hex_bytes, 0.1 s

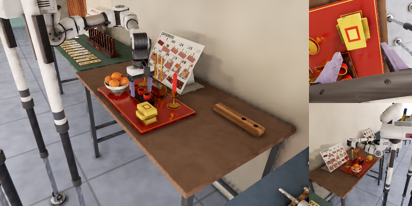R -55 474 923, 0 100 0, -84 1 -55, 76. Base. Camera 631, 0 50 87, 100 -1 0

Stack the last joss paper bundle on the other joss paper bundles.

7A185874E800800800177800800800
